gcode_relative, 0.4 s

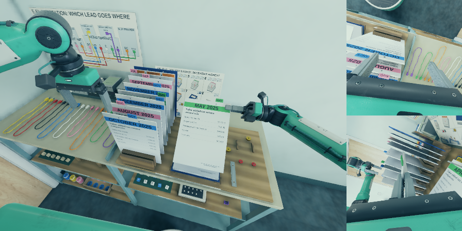R 648 -151 250, 9 100 -2, 52 -6 -85, 4. L 435 323 379, 0 0 -100, 0 100 0, 110. Base. Camera 136 13 678, 70 11 -70, 16 -99 0

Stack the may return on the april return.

T1 G91 G1 X31.6 Y-3.7 Z-57.2 A1.4 B16.8 C0.0 S0.2
